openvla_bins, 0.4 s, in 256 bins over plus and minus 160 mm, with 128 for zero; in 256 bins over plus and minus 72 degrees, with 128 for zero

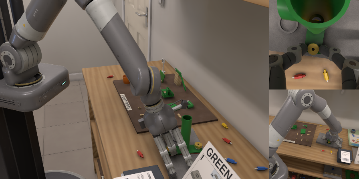R 121 192 968, 33 78 53, 22 48 -85, 23, tips 0 -26 175, 30 119 162, 0 20 177, -30 118 163. Camera 675, 0 -89 -46

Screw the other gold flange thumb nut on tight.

128 129 129 124 105 115 37 128 128 128 128 128 128 128 128 128 128 128 128
